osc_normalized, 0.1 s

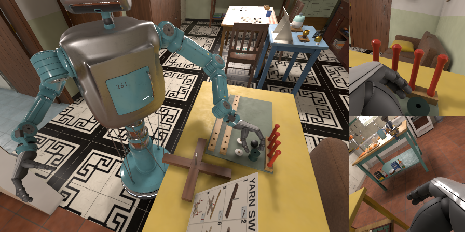R 243 -455 108, 83 44 -35, 35 -89 -30, 96, tips 15 -12 123, 21 106 124, 4 106 125. L 603 311 54, 68 -34 -64, -45 -90 0, 48, tips 15 -16 124, 21 -78 126, 4 -78 125. Base. Camera 759 -207 678, -60 41 -69, 59 81 -4

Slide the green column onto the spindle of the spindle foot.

[0.000, 0.000, 0.000, 0.000, 0.000, 0.000, -1.00, 0.000, 0.000, 0.000, 0.000, 0.000, 0.000, 0.000, 0.000, 0.000, 0.015, -0.003, -0.041, -0.013, -0.016, 0.005, 0.17, 0.000, 0.000, 0.000, 0.000, 0.018, 0.000, 0.000, 0.006, 0.000, 0.000, 0.000, 0.000]
